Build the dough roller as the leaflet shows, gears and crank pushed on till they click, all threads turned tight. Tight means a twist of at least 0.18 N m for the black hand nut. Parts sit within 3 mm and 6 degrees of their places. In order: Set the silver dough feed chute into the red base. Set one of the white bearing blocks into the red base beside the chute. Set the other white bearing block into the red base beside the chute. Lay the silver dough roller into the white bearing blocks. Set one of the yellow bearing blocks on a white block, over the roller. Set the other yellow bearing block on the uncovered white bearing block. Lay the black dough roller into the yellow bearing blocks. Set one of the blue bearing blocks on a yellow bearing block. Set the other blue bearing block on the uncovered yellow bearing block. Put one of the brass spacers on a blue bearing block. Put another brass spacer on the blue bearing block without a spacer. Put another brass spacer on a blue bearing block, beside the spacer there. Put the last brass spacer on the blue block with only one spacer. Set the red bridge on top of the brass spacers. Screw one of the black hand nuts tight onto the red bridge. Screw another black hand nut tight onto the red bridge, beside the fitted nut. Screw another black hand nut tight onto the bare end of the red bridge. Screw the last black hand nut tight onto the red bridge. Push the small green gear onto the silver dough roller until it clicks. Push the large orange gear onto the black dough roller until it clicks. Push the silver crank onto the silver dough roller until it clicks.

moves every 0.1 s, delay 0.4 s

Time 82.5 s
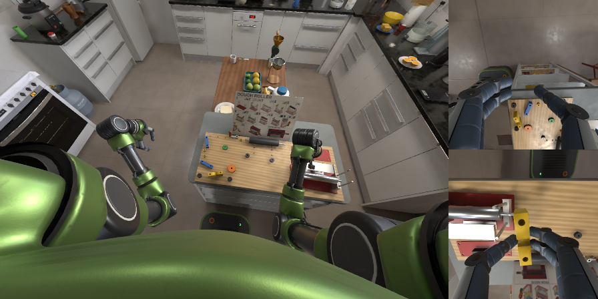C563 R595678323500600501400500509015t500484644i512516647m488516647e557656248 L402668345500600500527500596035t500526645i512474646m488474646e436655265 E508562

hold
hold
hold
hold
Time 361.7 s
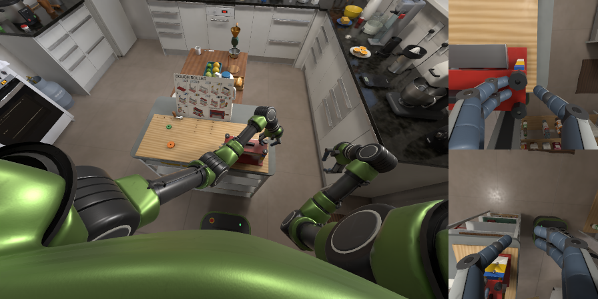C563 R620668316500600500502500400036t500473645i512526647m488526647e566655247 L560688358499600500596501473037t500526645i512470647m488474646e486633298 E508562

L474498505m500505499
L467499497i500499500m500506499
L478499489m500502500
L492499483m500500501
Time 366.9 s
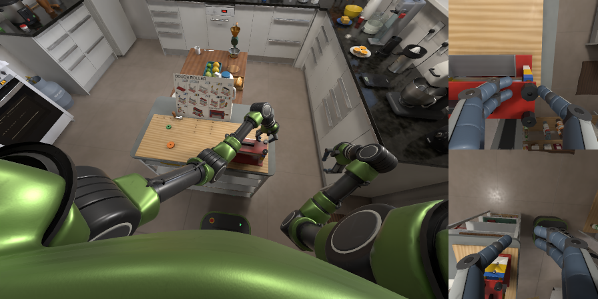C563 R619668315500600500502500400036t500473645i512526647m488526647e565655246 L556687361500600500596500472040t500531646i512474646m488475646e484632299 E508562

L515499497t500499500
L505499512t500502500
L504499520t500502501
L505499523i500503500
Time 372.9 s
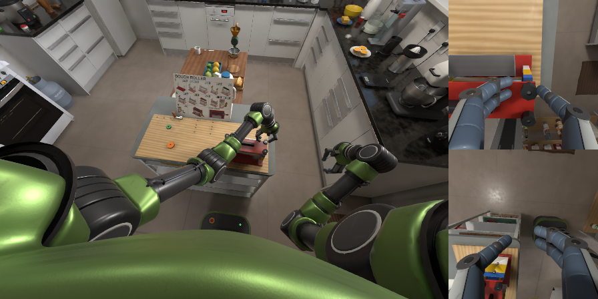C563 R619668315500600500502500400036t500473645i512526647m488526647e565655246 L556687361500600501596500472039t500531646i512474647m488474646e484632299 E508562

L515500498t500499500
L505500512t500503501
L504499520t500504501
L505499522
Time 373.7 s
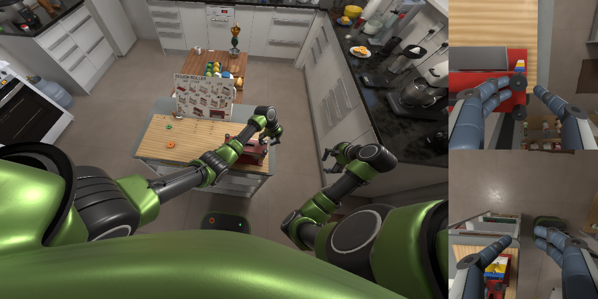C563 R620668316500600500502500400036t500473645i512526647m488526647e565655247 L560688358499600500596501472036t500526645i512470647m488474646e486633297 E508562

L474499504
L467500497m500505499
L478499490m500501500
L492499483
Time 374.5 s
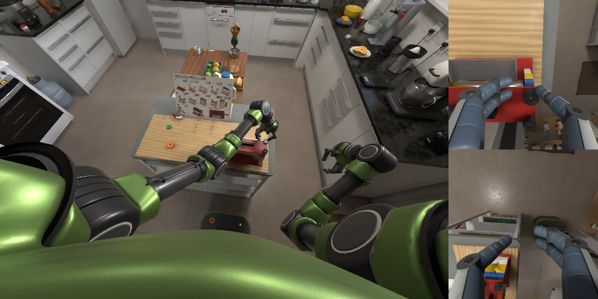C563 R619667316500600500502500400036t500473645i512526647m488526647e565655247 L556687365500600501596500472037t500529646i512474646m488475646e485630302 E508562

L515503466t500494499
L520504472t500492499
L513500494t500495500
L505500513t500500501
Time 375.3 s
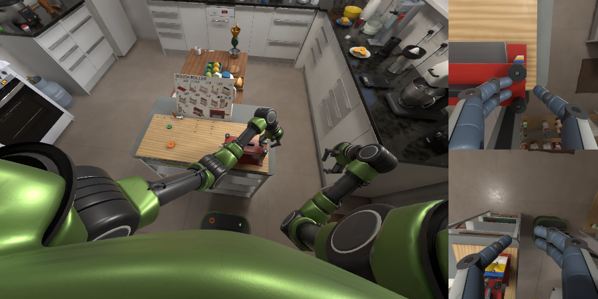C563 R620667316500600500502500400036t500473645i512526647m488526647e566656248 L560687355499600500596501472034t500525645i512474646m488474646e485635296 E508562

L511497514m500503500
L503498501m500504500
L487499486m500505500
L479500481500491500500m500506499
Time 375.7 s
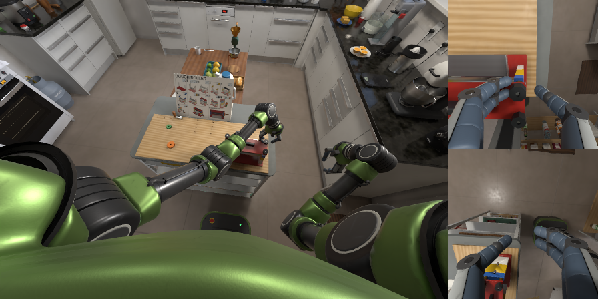C563 R620668316500600500502500400036t500473645i512526647m488526647e566655247 L562688362499600500596501472038t500527645i512473647m488471647e488629300 E508562

L482500484500478500500m500506499
L491498492500467500500
L497499498500462500500m500499500
L500499500500470499500
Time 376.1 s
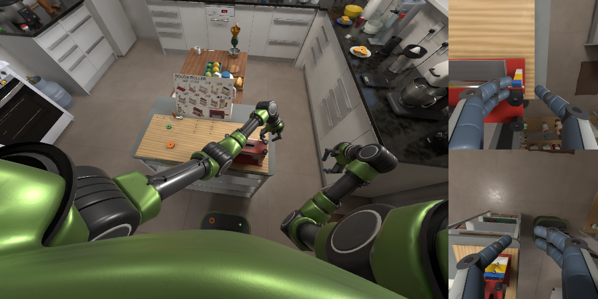C563 R619668315500600500502500400036t500473645i512526647m488526647e565655246 L561688363500600500596501472037t500527645i512474647m488471647e489626303 E508562

L500500500
hold
hold
hold
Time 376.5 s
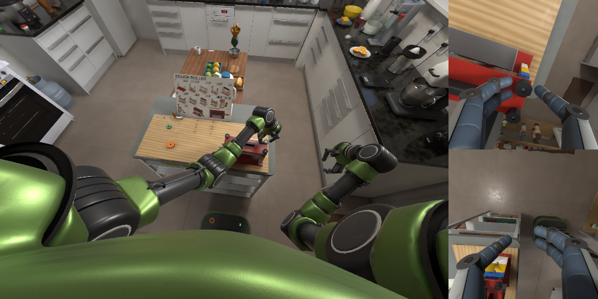C563 R620667316500600500502500400036t500473645i512526647m488526647e566655247 L559688361499600500600501508035t500527645i512474647m488475646e484635296 E508562

hold
hold
Lt500495500i500505500m500505500
L499500499500499500500
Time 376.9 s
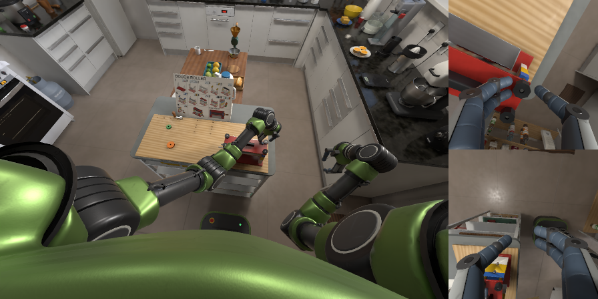C563 R619668316500600500502500400036t500473645i512526647m488526647e565655247 L559688361500600500598500518036t500527645i512474647m488474647e483637293 E508562

Li500505500m500505500
Lt500495500i500505500m500505500
Li500505500m500505500
Lt500498500i500505500m500502500
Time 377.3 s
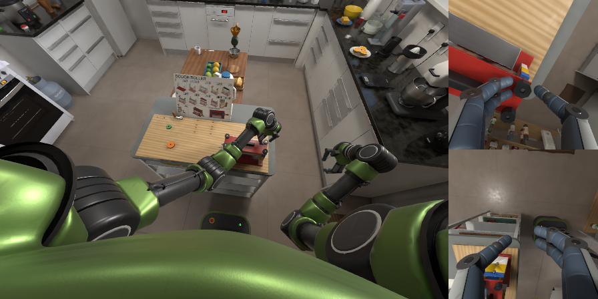C563 R620667316500600500502500400036t500473645i512526647m488526647e565655247 L559688361500600500598500518031t500525645i512476647m488476647e483637294 E508562

Lt500501500i500502500m500500499
L498499499500503500500t500492497i500506498m500506498
L499499499500518500500t500484494i500510496m500512496
L499499499500536501500i500511496
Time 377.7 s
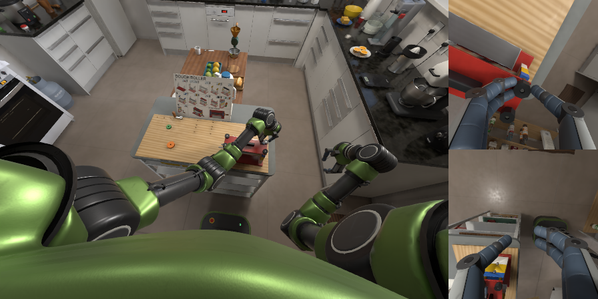C563 R620667316500600500502500400036t500473645i512526647m488526647e565655247 L559688361500600500598500518023t500521646i512482647m488480647e483637293 E508562

L498499498500549500500t500484494i500511496
L498499498500555500500t500483493i500512495m500512496
L498498499500556499500t500482493i500514495m500512496
L498498500500556499500t500481492i500515494
L498498501500556500500i500516494
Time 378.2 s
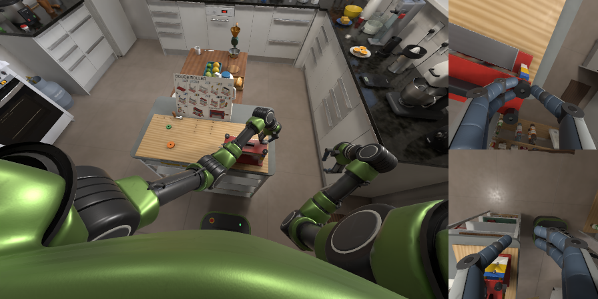C563 R620668316500600500502500400036t500473645i512526647m488526647e565655247 L559688361499600500600501502020t500520645i512483646m488482646e484635296 E508562

L498498501500554500500
L499498501500539500500
hold
L500498502500508499500
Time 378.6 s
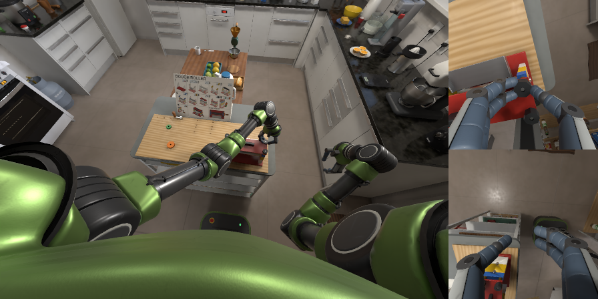C563 R619667316500600500502500400036t500473645i512526647m488526647e565655247 L559688360499600500581501442018t500519644i512483646m488485646e489626304 E508562

Li500518493m500506497
hold
hold
L501497502t500485494i500514495m500504498
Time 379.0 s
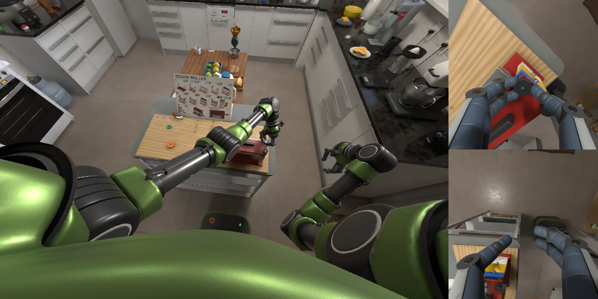C563 R620667316500600500502500400036t500473645i512526647m488526647e566655248 L558688360499600500545500411018t500519645i512482647m488487645e496613312 E508562

Lt500495499i500505499m500501500
Lt500501500i500499500m500499500
L501497502501498500500t500502500i500498500m500498500
L502498502501482500500t500503500i500497500m500496500
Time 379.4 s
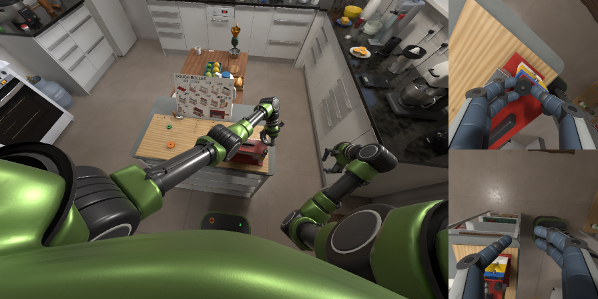C563 R620667316500600500502500400036t500473645i512526647m488526647e566655248 L558688360499600500544500410018t500519645i512482646m488488645e497612312 E508562

L502498502501464500500t500503500i500496500m500495500
L502498501501448499500t500505500i500494500m500488501
L500498499500442499500t500506500m500488501
L498498497500439499500t500502500m500490501
L498498498500440499500m500497501
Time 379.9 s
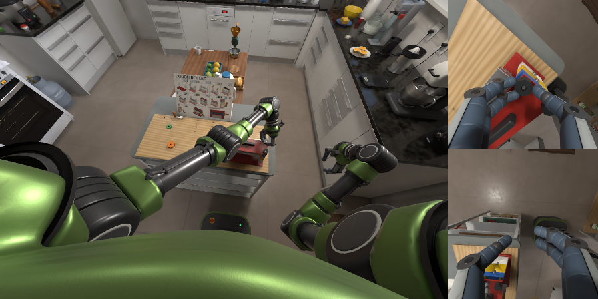C563 R620667316500600500502500400036t500473645i512526647m488526647e566655247 L558688360499600500548500412023t500523645i512480647m488486645e496613311 E508562

L499499498501454499500
hold
Lm500501500
L499499499500498500500
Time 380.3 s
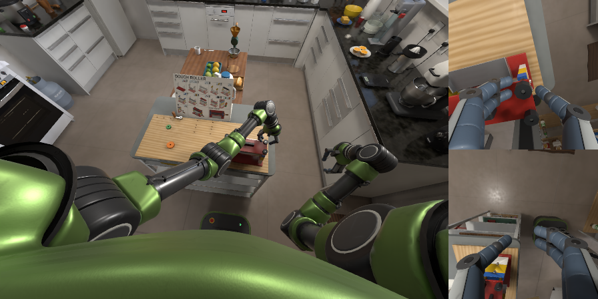C563 R619668316500600500502500400036t500473645i512526647m488526647e565655247 L558688361499600500591501458038t500529645i512474647m488473646e487629302 E508562

hold
hold
L498500498t500498500i500503500m500503500
Lt500496500i500505500m500506500
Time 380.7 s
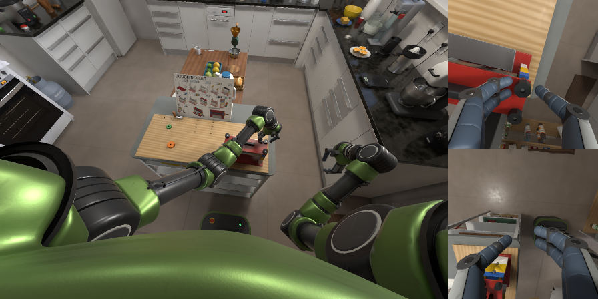C563 R620667316500600500502500400036t500473645i512526647m488526647e566655247 L559688361500600500600500497037t500528645i512474647m488473647e484635296 E508562

Lt500496500i500505500
Lt500496500i500505500m500506500
Lt500496500i500505500m500506500
Lt500496500i500505500m500506500
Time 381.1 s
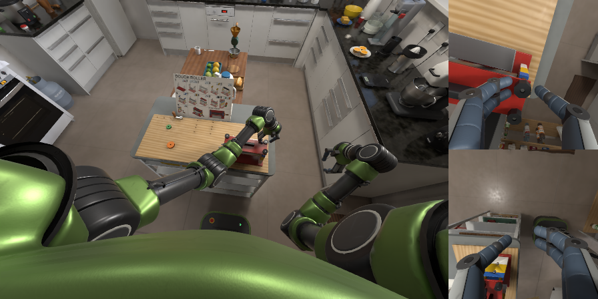C563 R619667316500600500502500400036t500473645i512526647m488526647e565655247 L559688361500600500600500498036t500527645i512474647m488474647e484635296 E508562

Lt500496501i500505500m500501500
L499499499500504500500t500501500i500505500m500500499
L499499499500521500500t500499500i500501500m500503499
L498500499500540500500t500492497i500506498m500510497
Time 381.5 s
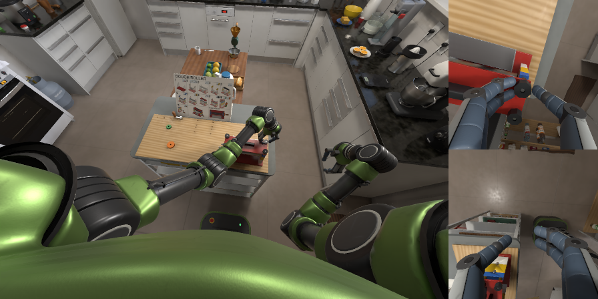C563 R620668316500600500502500400036t500473645i512526647m488526647e565655247 L559688361500600500600500498025t500522645i512480647m488480647e484635296 E508562

L498499499500555500500t500485495i500510496m500514496
L498499499500560500500t500484494i500511495m500512496
L498499498499559500500t500482493i500512495m500512496
L498498499500556500500t500480492i500513495m500513495
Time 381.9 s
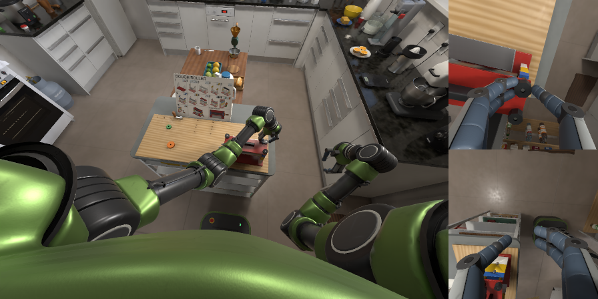C563 R620667316500600500502500400036t500473645i512526647m488526647e566655247 L559688361499600500600501491023t500522646i512483647m488480647e484634297 E508562

L498498499499543499500t500480491i500515494m500513495
Li500516494m500511496
L500498501500511500500i500518493m500509496
L501498502501503500500i500520492m500508497
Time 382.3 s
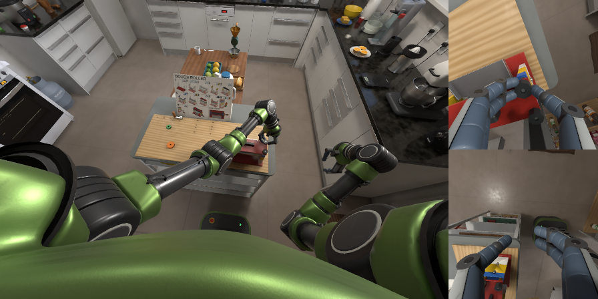C563 R619668316500600500502500400036t500473645i512526647m488526647e565655247 L558688360499600501574501432018t500520645i512484646m488485646e490623306 E508562

hold
hold
L501497502t500482493i500518494m500506498
Lt500492497i500508497m500503499
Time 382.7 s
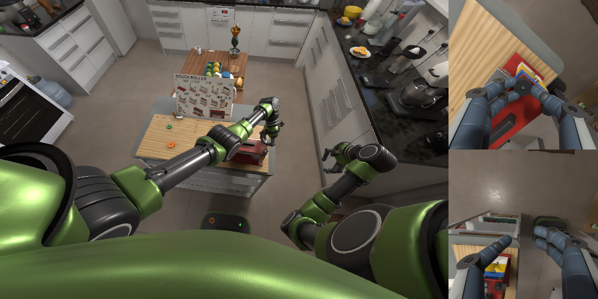C563 R620667316500600500502500400036t500473645i512526647m488526647e566655248 L558688360500600499544500410017t500519644i512482647m488488645e497612312 E508562

Lt500501500i500500501m500499500
L502495502t500502500i500499500m500498500
L502489501t500502500i500497500m500497500
L502480501501499498500t500503500i500496500m500495500
L501467501503496496500t500506500i500494500m500489500
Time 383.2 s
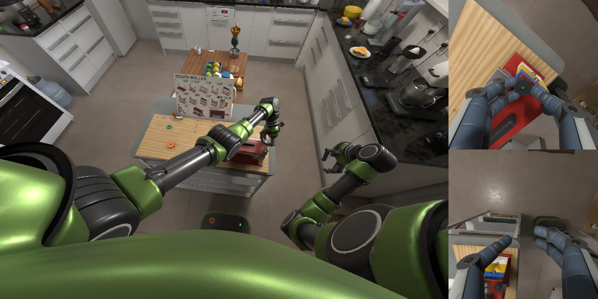C563 R620667316500600500502500400036t500473645i512526647m488526647e566655247 L558688360499600500543500410018t500520645i512481647m488488646e497612312 E508562

L498459499505493493500m500489500
L496449497507491491500t500502501m500492501
L495440496507490490500
L496435496507489490500
